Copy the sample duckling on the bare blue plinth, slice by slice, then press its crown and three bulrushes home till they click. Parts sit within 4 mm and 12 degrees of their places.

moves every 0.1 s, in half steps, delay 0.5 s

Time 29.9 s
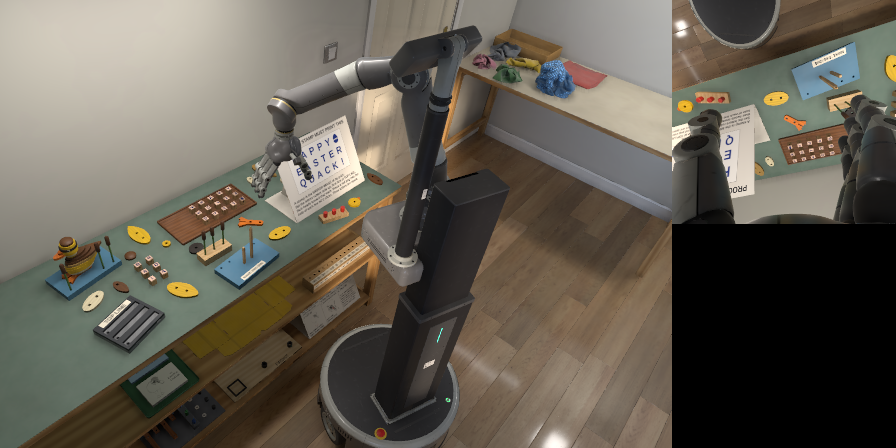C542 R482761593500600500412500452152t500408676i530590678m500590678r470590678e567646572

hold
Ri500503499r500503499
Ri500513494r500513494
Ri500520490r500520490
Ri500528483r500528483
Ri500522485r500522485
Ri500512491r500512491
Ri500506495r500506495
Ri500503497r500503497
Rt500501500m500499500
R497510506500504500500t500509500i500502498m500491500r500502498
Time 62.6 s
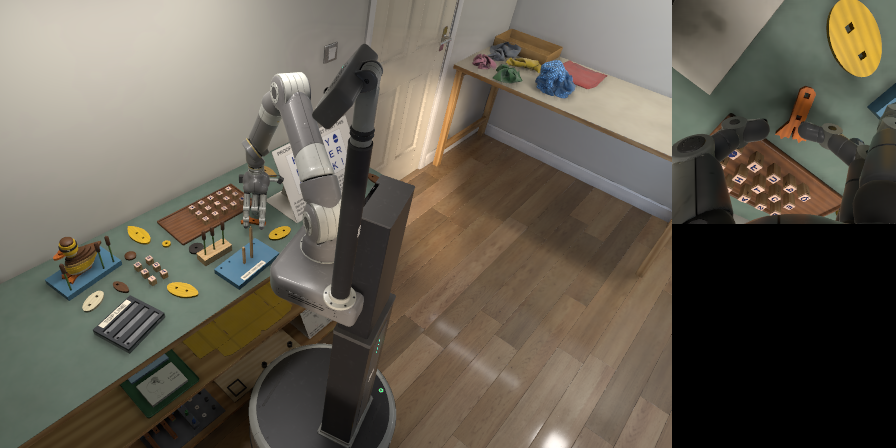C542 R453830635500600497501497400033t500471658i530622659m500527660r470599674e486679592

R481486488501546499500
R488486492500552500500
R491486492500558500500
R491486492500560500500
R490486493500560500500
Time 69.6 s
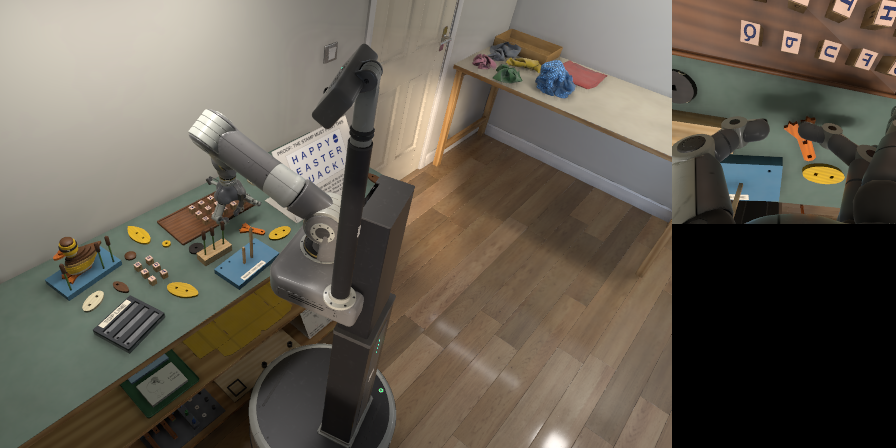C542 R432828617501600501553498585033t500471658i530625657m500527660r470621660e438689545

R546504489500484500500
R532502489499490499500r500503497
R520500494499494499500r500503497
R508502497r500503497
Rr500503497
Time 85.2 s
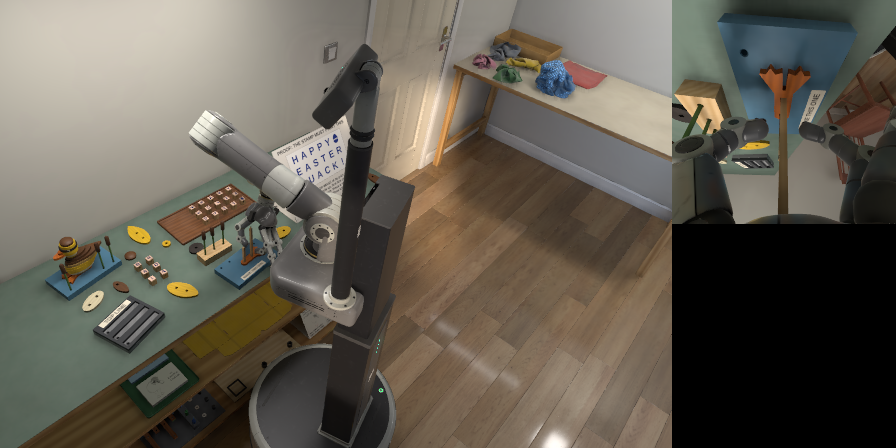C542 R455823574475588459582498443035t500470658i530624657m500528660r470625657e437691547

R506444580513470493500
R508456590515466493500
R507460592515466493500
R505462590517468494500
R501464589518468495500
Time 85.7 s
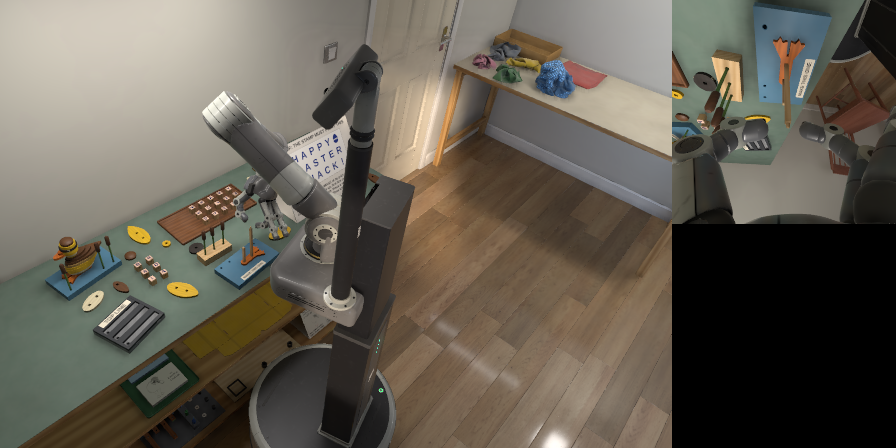C542 R456797580479590461586498449035t500470658i530624657m500528660r470625657e450670536

R499464588517468497500
R499464588517468497500
R497464588518468498500e500504520
R495464586518468501500e502504518
R494464585520468502500
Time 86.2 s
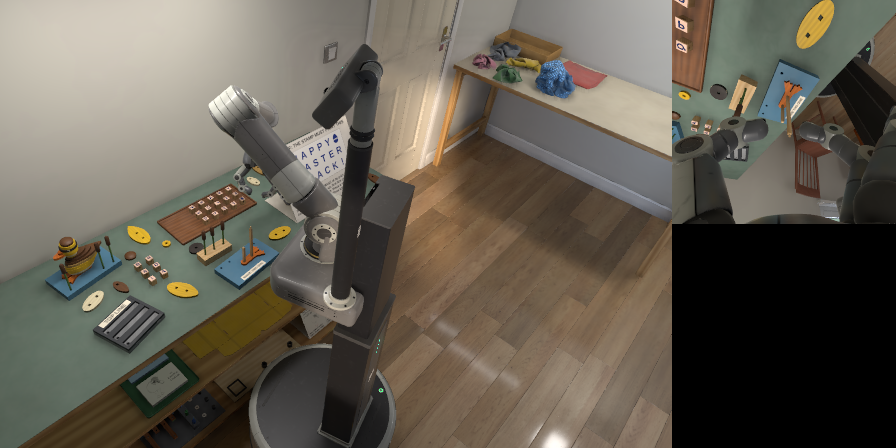C542 R458785604496596471597497477035t500470658i530624657m500528660r470625657e453668540

R492466586520468502500
R488472588517466502500
R484480590516466504500
R478490592510466504500
R476496595506464503500
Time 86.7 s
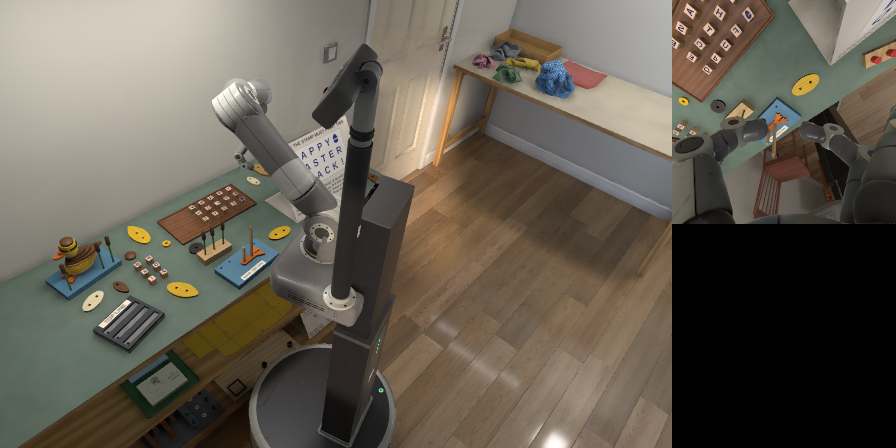C542 R457775629504599486600497508035t500470658i530624657m500528660r470625657e454669546

R473506598503464503500
R473518595503466503500
R474544583503470503500
R476570569501474501500
R479588554501480501500
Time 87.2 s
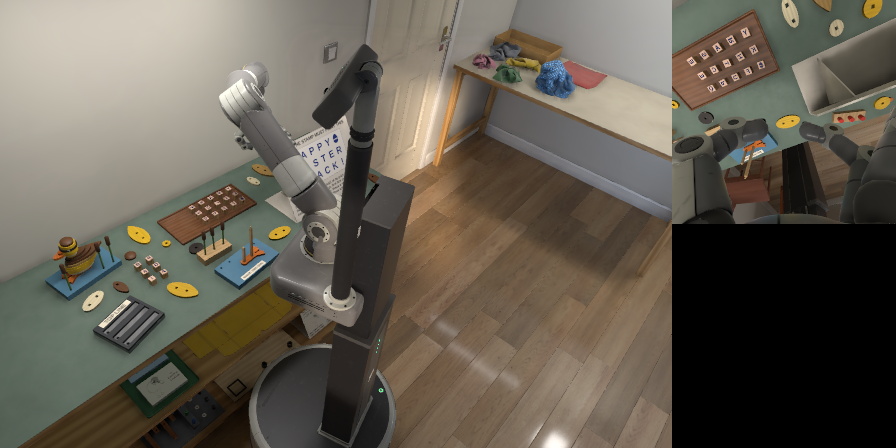C542 R453769654504600500592497540035t500470658i530624657m500528660r470625657e457672557

R481596543503484503500
R485600536503486503500
R485602536503488503500
R485602536501488501500
R485600533501488501500
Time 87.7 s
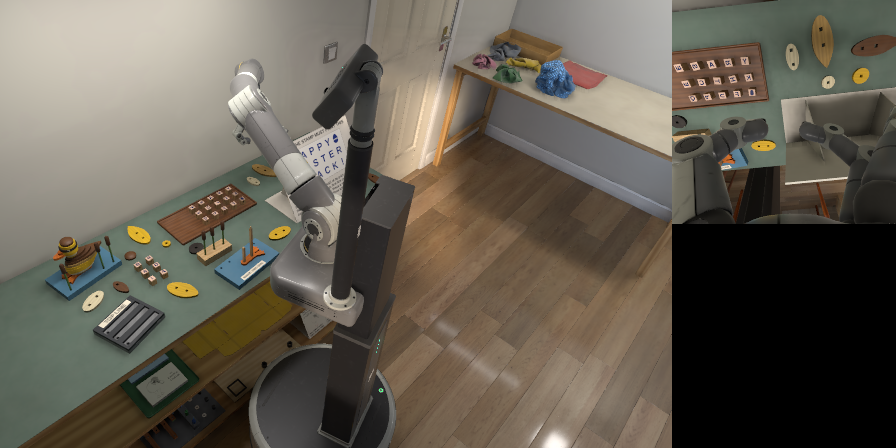C542 R446780677504600501576497565035t500470658i530624657m500528660r470625657e458688579

R487592531503488503500
R488584527503490503500
R489570523501492501500
R491556519500494503500
R495540511500496503500
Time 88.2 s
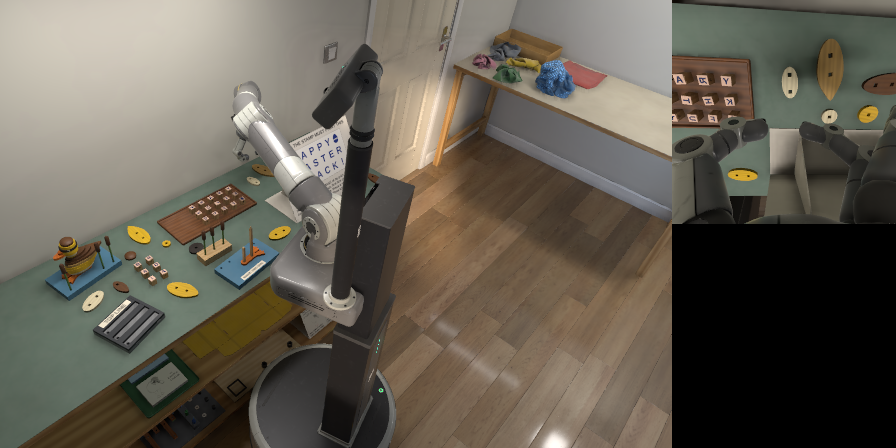C542 R442807687503600501567497575035t500470658i530624657m500528660r470625657e459708592

R499526507501498501500
R497512503
hold
hold
hold
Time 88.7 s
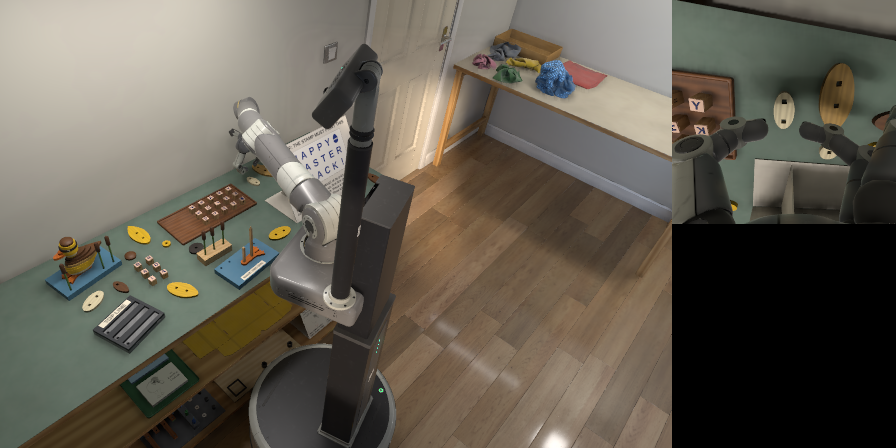C542 R440826694502600502560497580035t500470658i530624657m500528660r470625657e463727601

R501524499
R504548498
R504554498
R501542499
R501528499
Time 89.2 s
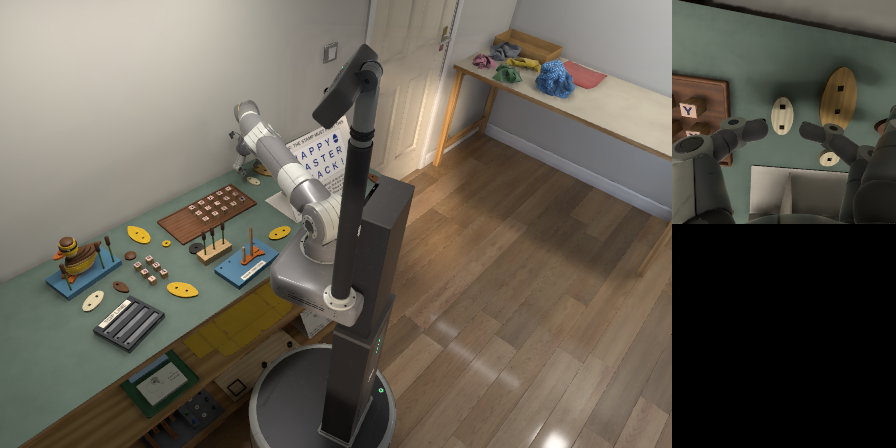C542 R439829695502600502559497580035t500470658i530624657m500528660r470625657e464731602

R500516500
R500508500
hold
R500500500
hold
